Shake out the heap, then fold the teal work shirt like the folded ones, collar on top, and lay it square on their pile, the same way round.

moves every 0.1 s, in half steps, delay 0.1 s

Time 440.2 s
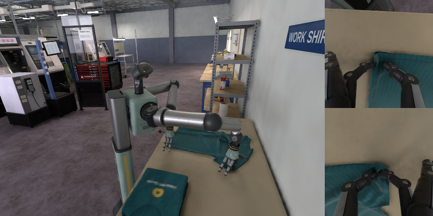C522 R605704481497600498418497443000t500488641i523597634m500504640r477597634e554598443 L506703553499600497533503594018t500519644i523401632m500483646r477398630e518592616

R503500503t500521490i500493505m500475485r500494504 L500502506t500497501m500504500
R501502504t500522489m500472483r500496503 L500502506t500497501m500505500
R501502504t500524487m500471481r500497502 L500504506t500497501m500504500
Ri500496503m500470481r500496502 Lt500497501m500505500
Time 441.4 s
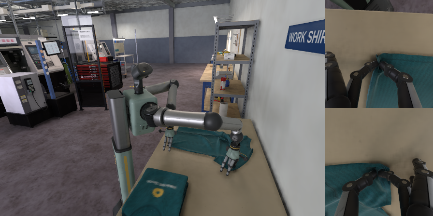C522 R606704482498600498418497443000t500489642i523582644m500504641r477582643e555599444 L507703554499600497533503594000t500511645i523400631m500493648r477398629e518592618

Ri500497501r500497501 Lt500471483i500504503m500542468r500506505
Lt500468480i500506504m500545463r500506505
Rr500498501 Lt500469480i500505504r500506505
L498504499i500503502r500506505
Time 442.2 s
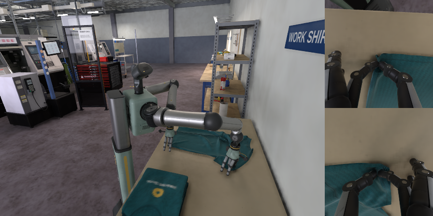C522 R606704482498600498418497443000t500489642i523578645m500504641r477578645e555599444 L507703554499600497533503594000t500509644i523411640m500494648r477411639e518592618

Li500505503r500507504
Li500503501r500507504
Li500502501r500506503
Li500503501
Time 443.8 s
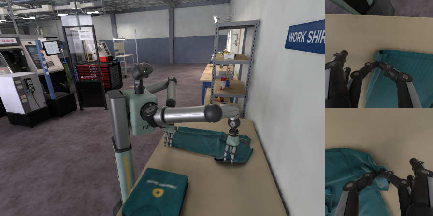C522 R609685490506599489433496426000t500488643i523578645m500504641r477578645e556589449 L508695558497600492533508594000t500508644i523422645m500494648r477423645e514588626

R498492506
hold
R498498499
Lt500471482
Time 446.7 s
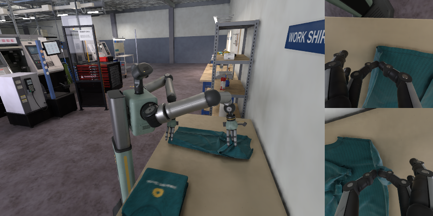C522 R619669516518597481453492412000t500489643i523578645m500504642r477578645e560576476 L511689568496599487533514593000t500508644i523422645m500494648r477423645e505584643

R527486580490480493500 L508496534497500501500
R528492578492480493500 L507498532496500501500
R526500577492482493500m500467477 L507500532496500501500
R524508575492482493500 L507502532497500501500
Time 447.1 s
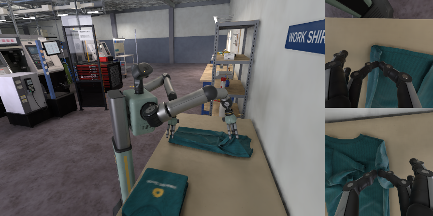C522 R624668531524595479464488407000t500489643i523578645m500504642r477578645e561576491 L513688574495599484533517593000t500508644i523422645m500494648r477423645e501584648

R524514571492480491500 L507506530497500503500e479502525
R522518564492480491500 L507508525495500503500
R518524556492482493500 L507510523
R517528552494482494500 L506512521498500499500
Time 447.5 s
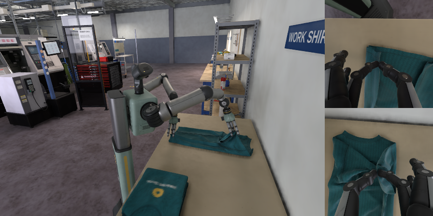C522 R630672548533591476478483404000t500489643i523578645m500504642r477578645e560582512 L515690581493598481533520592000t500508644i523422645m500493648r477423645e495586656

R515532545494484494500 L505514518497500501500
R513534538494484494500 L503514516496500501500
R509536532494484494500 L503514511
R507536525494486494500e497544530 L501514509497500501500
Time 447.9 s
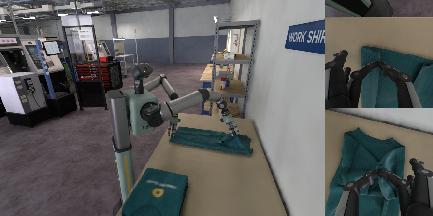C522 R634679556539589476489479403000t500489643i523578645m500504642r477578645e559588520 L516693584493597479533522592000t500507644i523422645m500493648r477423645e493588658

R505536516495486494500e502544520 L500514506497500501500
R505536512495486494500e501540515 L501516504
R501534509495488496500e500540513 L501514504498500499500
R498532506495490496500e501538509 L499512502497500501500
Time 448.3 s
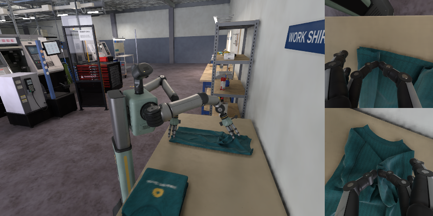C522 R635688560544587477498475403000t500489643i523578645m500504642r477578645e558596524 L517697586492597477533524591000t500507644i523422645m500493648r477423645e492591660

R499528504497490497500e503534503 L499512502497500501500
R497526501497492497500e502530501 L498510499
R497516497499494497500e502516501
hold
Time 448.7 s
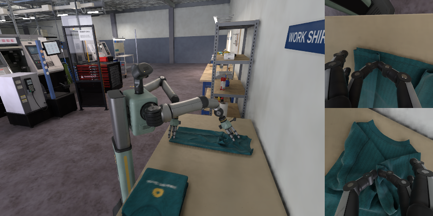C522 R635694561548585477504472404000t500489643i523578645m500504642r477578645e559602524 L517699587491597476533526591000t500505642i523422645m500496647r477423645e492593661

hold
L498500499
hold
hold
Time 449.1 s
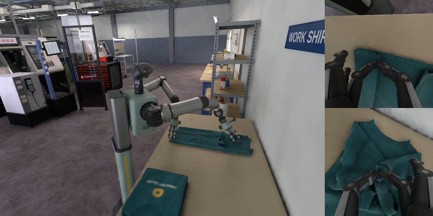C522 R635694561548585478504472404000t500489643i523578645m500504642r477578645e559602524 L517699587492597476533526591000t500505642i523422645m500495647r477423645e492593661

hold
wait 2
R498498499e501522504
Re505534497
Re506536494
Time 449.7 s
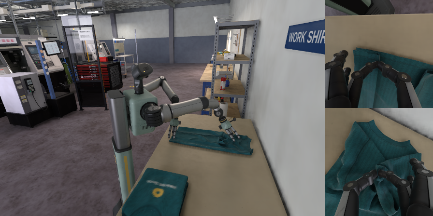C522 R635694562548585478504472404000t500489643i523578645m500504642r477578645e560603523 L517699587492597476533526591000t500505642i523422645m500495647r477423645e492593661

R497500495e502534494 Le500502500
Re501536496
R497496497500500500500e501532496 Le499500502
Re500542494
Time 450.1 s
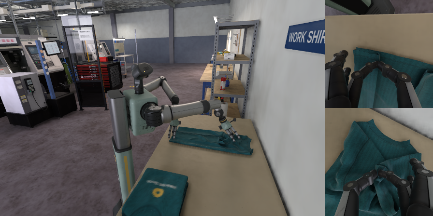C522 R636694561548585478504472404000t500489643i523578645m500504642r477578645e561608521 L517699587492597476533526591000t500505642i523422645m500495647r477423645e492593661

Re499538496
Re498530499
R496502499e498530499
Re496530499
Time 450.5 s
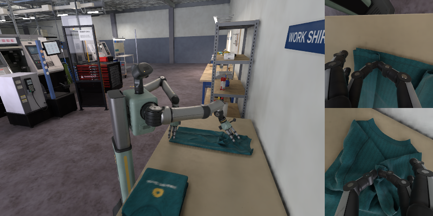C522 R636694561548585478504472404000t500489643i523578645m500504642r477578645e562616518 L517700586492597476533526591000t500505642i523422645m500495647r477423645e492593661

Re497532497
Re496526501
R497500497e494532500
R496500499500500500500e494530500
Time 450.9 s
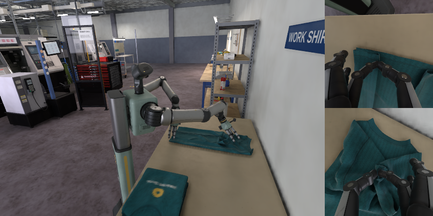C522 R636694561548585478504473404000t500489643i523578645m500504642r477578645e561624516 L517699587492597476533526591000t500505642i523422645m500495647r477423645e492593661

Re494528500
Re494528498
Re492532499
R497496501498500499500 L499496502
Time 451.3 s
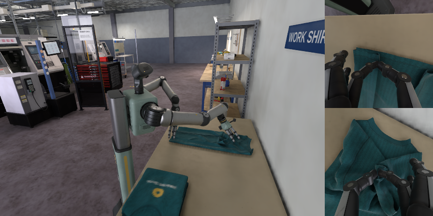C522 R636694561548585478504473404000t500489643i523578645m500504642r477578645e561629515 L517699587492597476533526591000t500505642i523422645m500495647r477423645e492593661

R499492504496502499500 L501494504
R502488507495504496500 L501494509
R505486510495506496500 L500494513
R507486513493508496500 L502494513
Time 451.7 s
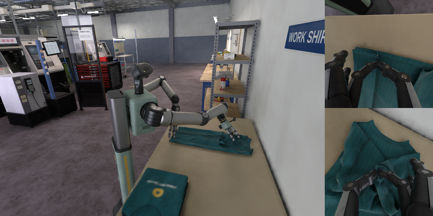C522 R637692563548583473500469405000t500489643i523578645m500504642r477578645e559628520 L517698589492597476533526591000t500505642i523422645m500495647r477423645e490593662

R507490513493510496500 L501496515
R508496513493508496500 L501500515t500479487i500506502m500537471r500505502
R508500513495506496500 L501502515t500485491i500507503m500530479r500507503
R507504513495504494500 L502504513t500491495i500507503m500521487r500507503
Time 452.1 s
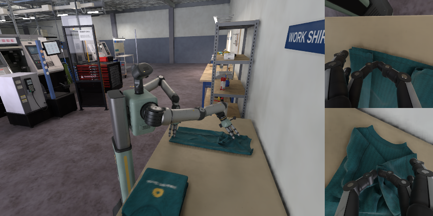C522 R639692566548581466494464407000t500489643i523578645m500505642r477578645e555623531 L518698592492597476533526591000t500505642i523426646m500495647r477426647e488592664

R505508510495504494500 L502506513t500498498i500507503m500512493r500507503
R505508506 L501506509t500504500i500504501m500503498r500504501
R501504503499502497500 L500504506i500493497m500503498r500493497
R498502499 L499502502i500486494r500486494
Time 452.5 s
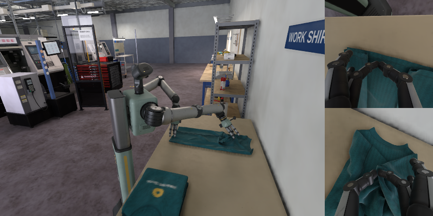C522 R641693568549579463491462408000t500489643i523578645m500505642r477578645e552622535 L518700594492597476533526591000t500508643i523432649m500494647r477432649e487593665

Lt500501500i500483493m500503498r500483493
Li500487494r500487494
Li500491495r500491495
hold
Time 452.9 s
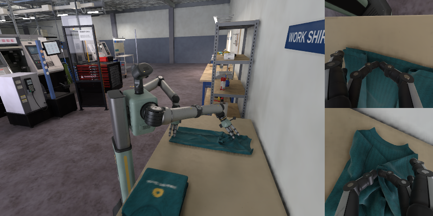C522 R641694568549578463490462408000t500489643i523578645m500505642r477578645e552622536 L519700595492597476533526591000t500509643i523413641m500495646r477413641e487593665

Li500497498r500496498
R495498494 L501498498t500507501i500486489m500497501r500486489
R494498492 L501498496t500504501m500498501r500487490
R495498490 Lt500503501
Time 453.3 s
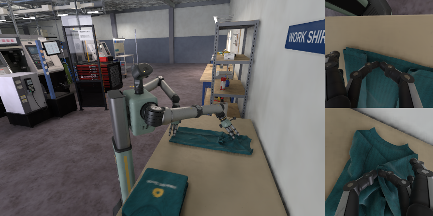C522 R641694568549578463490462408000t500489643i523578645m500505642r477578645e552623536 L519700595492597476533526591000t500512643i523405635m500494647r477405635e487593665

L499498496t500501501i500495496
Lm500501500
Lt500499501
Lm500502500
Lt500498501
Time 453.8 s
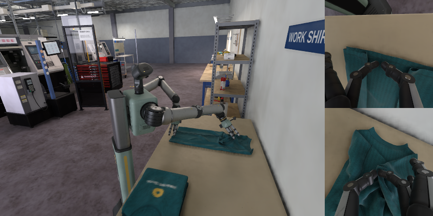C522 R641694568550578463490462408000t500489643i523578645m500505642r477578645e552623535 L519700594492597476533526591001t500513645i523397629m500494647r477398629e488593665

Lt500497500
R495502496 Lt500496500m500501499
R495510496 Lt500496500
R495510496t500520489i500505498m500474484r500504498 Lt500495500m500501499
Rt500504497i500515492m500495497r500513493 Lt500497499m500505498
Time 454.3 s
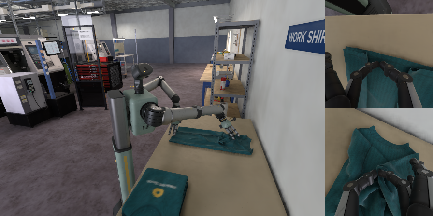C522 R641696568549578463490462408000t500489643i523578645m500505642r477578645e552624535 L519700594492597476533526591000t500509645i523397629m500494647r477398629e488593665

Rt500490501i500518489m500514503r500517490 Lt500487493i500504503m500523487r500503503
Rt500487502i500517488m500519505r500514491 Li500506505m500522488r500506505
Rt500485502i500513490m500521505r500512491 Lt500495497i500506505m500511495
Rt500491501i500508494m500511502r500510492 Lt500500499i500506505m500504498r500506505
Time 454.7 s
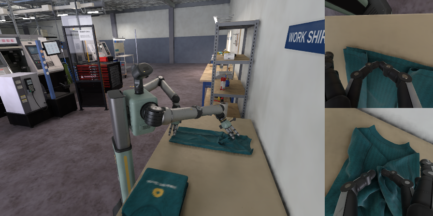C522 R641696568549578463490462408018t500481644i523596634m500517646r477594636e552624535 L519700594492597476533526591000t500508644i523401632m500496646r477401633e488593665

Rt500496500m500503500 Li500506505r500506505
Ri500502499 Li500507505r500506504
Li500506504r500501500
Lt500498499i500503502r500498498
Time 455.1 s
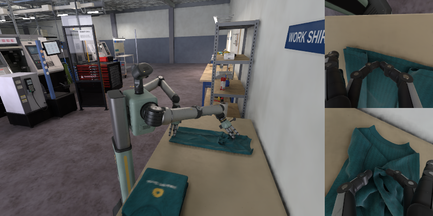C522 R641696568549578463490462408031t500475645i523603629m500524647r477602630e552624535 L519700594492597476533526591000t500510644i523408638m500496646r477408638e488593665

Lr500501500
hold
R492490498
R489482501i500502498 Lt500498499i500499500m500503498r500501501
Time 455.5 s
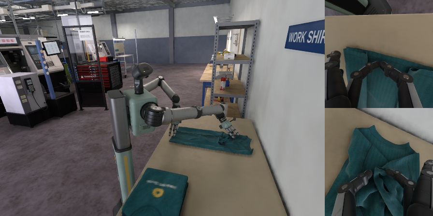C522 R641696568549578463490462408031t500475644i523601630m500524647r477602629e552624535 L519700594492597476533526591000t500510644i523410639m500496646r477409638e488593665

R484472505
R481466509 Lm500503499
R478460510 Li500496497
R476458509e499484504
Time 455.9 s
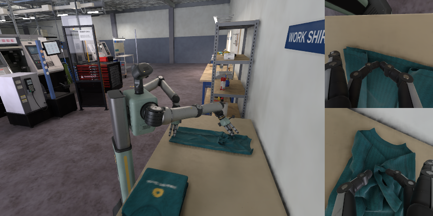C522 R638689570550578463490462408031t500475644i523601631m500524647r477602629e552620536 L519700594492597476533526591000t500510644i523408638m500495646r477409638e488593665

R484470505
R492488499
hold
hold
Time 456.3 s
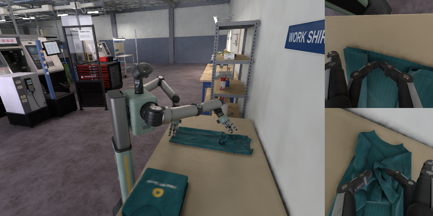C522 R636685571550578463490462408031t500475644i523601631m500524647r477602629e552619536 L519700594492597476533526591000t500510644i523406637m500495646r477409638e488593665

hold
R499494497
R505486506506498495500
R514472517511496491500e504492495
R523456528517496486500e505482497 Lm500504498
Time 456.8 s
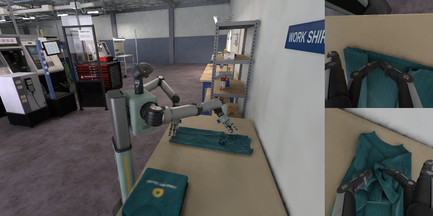C522 R637683573552578465490465407031t500475644i523601631m500524647r477602629e553618535 L519700594492597476533526591000t500510644i523406636m500495646r477409638e488593665

R525440541524494483500e507474492
R524430550529490482500e512470483
R520424557530488484500e512470481
R510424560531486487500e512462481
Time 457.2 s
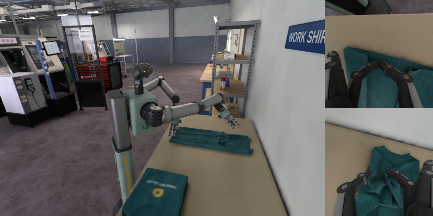C522 R643672582561577480492481402031t500475644i523601631m500524647r477602629e555613533 L519700594492597476533526591000t500510644i523406636m500496646r477409638e488593665

R499428556531486489500e514456477
R485440548528486496500e511454472
R471458533524488503500e512454470
R458480512519490512500e512448468
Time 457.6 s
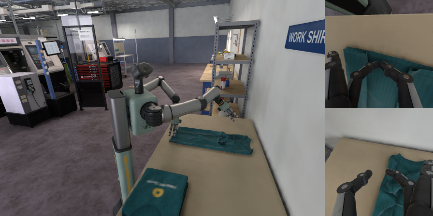C522 R642656597567574506503506400031t500475644i523601631m500524647r477602629e559601525 L519700594492597476533526591000t500510644i523406636m500496646r477409638e488593665

R449502488512496521500e508448469
R443520463506502527500e505448464
R440536439500508532500e505454466
R441542421495514534500e501458469
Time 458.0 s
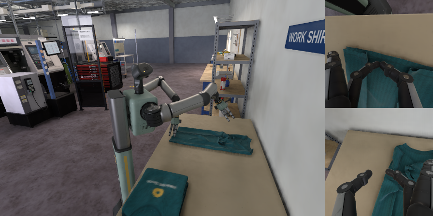C522 R630659592554583513502514401031t500475644i523601631m500524647r477602629e561590515 L519700594492597476533526591000t500510644i523406636m500496646r477409638e488593665

R443542408491520535500e498462472
R444538400489524534500e497466476
R445534401488524532500e497472478
R453526411488524525500e497478484 Lt500499499
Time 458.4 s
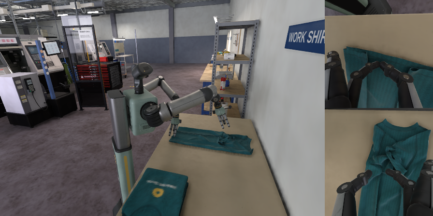C522 R619668574535594502486507401031t500475644i523601631m500524647r477602629e561583509 L519700594492597476533526591000t500510644i523406636m500496646r477409638e488593665

R462516429490520520500e497484491
R472510449493514515500e499492496
R484504472495508509500e499498502 Lm500503499
R493502489e499502508
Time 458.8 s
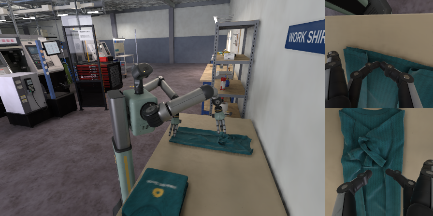C522 R611673558520598490471496404031t500475644i523601631m500524647r477602629e560578504 L519700594492597476533526591000t500511644i523406636m500496646r477409638e488593665

hold
hold
Lt500498500
hold
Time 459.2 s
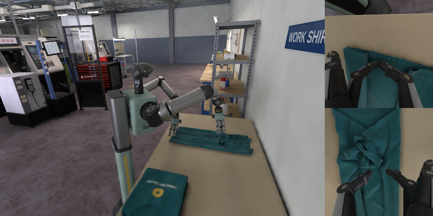C522 R610673557518598489470495405031t500475644i523601631m500524647r477602629e560578505 L519700594492597476533526591000t500511644i523406636m500496646r477409638e488593664

hold
R500498500
R499498502
Lt500498499
Lm500504498
hold
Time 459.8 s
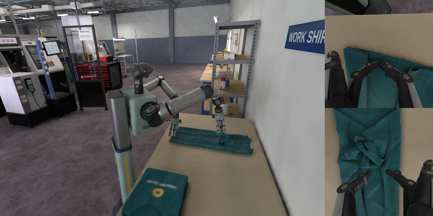C522 R610673557518598489470495405031t500475644i523601631m500524647r477602629e560578505 L519700594492597476533526591000t500510644i523406636m500496646r477409638e488593664

hold
L497492497503500499500t500499499i500497498m500501499r500499499
L497482495505500497500t500506500i500496497m500493500r500494496
L497474491509500497500t500512501i500493494m500484501r500490492
L494468486511500497500t500514501i500495496m500482501r500489492
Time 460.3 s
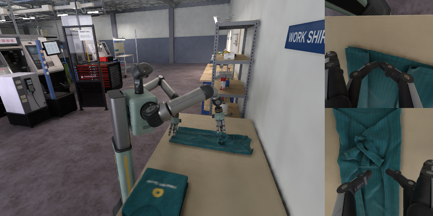C522 R610673557518598489470495405031t500475644i523601631m500524647r477602629e560578505 L519697594493597478533523592001t500512644i523403634m500493646r477406636e488592664

L494468479512500495500i500496496
L491472476514500494500t500506500i500496496m500493500e527466462
L488476471514500496500
L489480469514500496500
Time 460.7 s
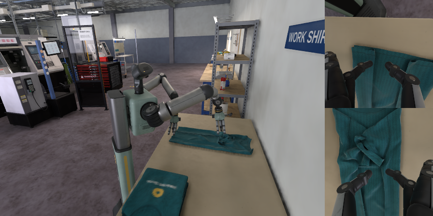C522 R610673557518598489470495405031t500475644i523601631m500524647r477602629e560578505 L517691589496599489534511593029t500524645i523401633m500477647r477397629e494583656

L490486474509500497500t500499500m500501500
L491492481505500497500t500499500m500501500
L495498490503500499500
hold
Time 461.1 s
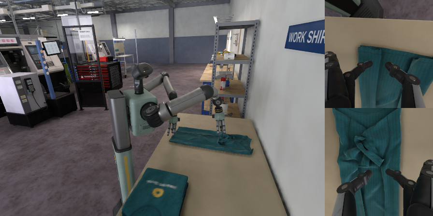C522 R610673557518598489470495405031t500475644i523601631m500524647r477602629e560578505 L516689584498600494534506594028t500524645i523401633m500478647r477397629e498581650

L498498499
hold
R494498498t500498500m500502500 L499498502500498500500t500502500m500498500
R478496495501498503500t500497500 L504492508500496500500t500504500m500496500
R460494494501494503500m500502500 L509484518500492500500
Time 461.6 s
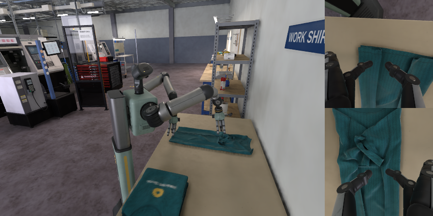C522 R609673557518598489470495405032t500474645i523601631m500524647r477602629e560578504 L516689585498600495533506594029t500524645i523401633m500477647r477397629e498581650

R437492488503490505500 L514474528502486501500
R416490486504486508500m500501500 L518468537502480501500
R411490484503486509500 L521466540501480498500
R408490486503486509500 L521466540501480498500
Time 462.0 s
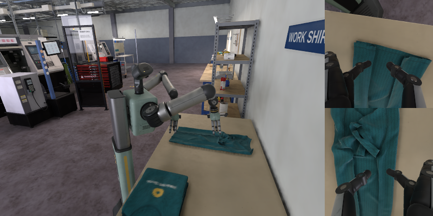C522 R594672554515599493479496402036t500472645i523601631m500526647r477602629e560574493 L520683592499600495521505598035t500527645i523401633m500474647r477397629e491578656

R410490486503486509500e495486463 L521466540502480501500
R410490486503484509500 L521466540502480501500
R410490486503484509500 L521466540502480501500
R408490486503486511500 L521466540502478501500e475482511
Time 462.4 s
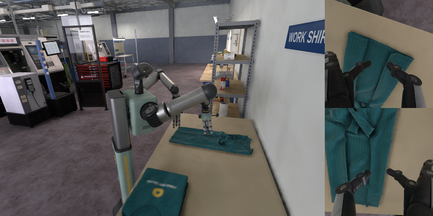C522 R577670552510599496489497401036t500472645i523601631m500526647r477602629e559572486 L524676600499600495508505600035t500527645i523401633m500474647r477397629e486575659

R411490484503486511500 L521466540502478501500
R412490485503486509500 L521466540503480499500
R428492490504488508500 L516472530501484498500
R450494492502492507500 L510480520500490500500
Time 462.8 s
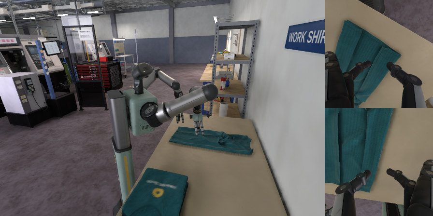C522 R556667548503600500501500400036t500472645i523601631m500526647r477602629e558571478 L530668610500600496491504600035t500528645i523401633m500474647r477397629e480572662

R472496495 L507490513
R490498499499498502500 L501496503502498501500
hold
hold
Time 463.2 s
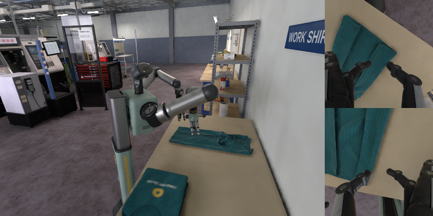C522 R551667547500600500504500400036t500472645i523601631m500526647r477602629e558571478 L531667612500600497487503599035t500528645i523401633m500474647r477397629e479571662

hold
B499505495
B498514487
B497524477
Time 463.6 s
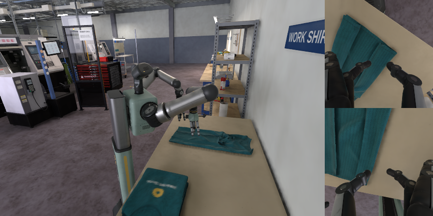C522 R551667547500600500503500400036t500472645i523601631m500526647r477602629e557571478 L531667612500600497487503599035t500528645i523401633m500474647r477397629e480571662

B496533468
B496541460
B496548453
B495554447
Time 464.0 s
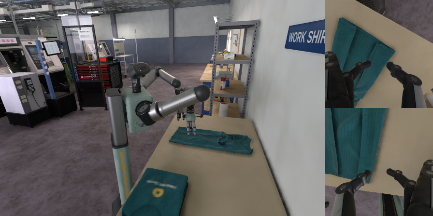C522 R543667550500600500492500400036t500472645i523601631m500526647r477602629e540571480 L531666616500600497499503600035t500528645i523401633m500474647r477397629e487571673

B494560442
B494563438
B495567435
B495568434
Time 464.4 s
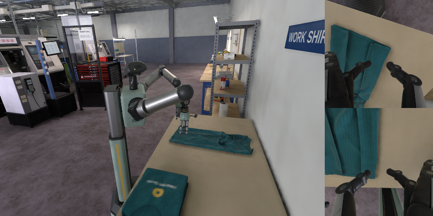C522 R532667555500600500474500403036t500472645i523601631m500526647r477602629e516571488 L533666622499600497517503599035t500528645i523401633m500474647r477397629e500571687

B495567435
B495565436
B495561440
B494557444
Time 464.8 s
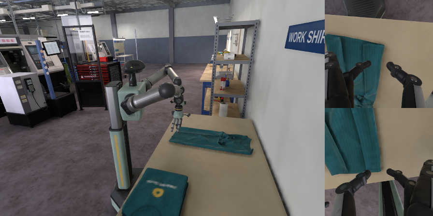C522 R523667563500600500458500409036t500472645i523601631m500526647r477602629e498571497 L535667629499600497534503594035t500528645i523401633m500474647r477397629e512571696

B495550451
B496543458
B496536465
B497527473
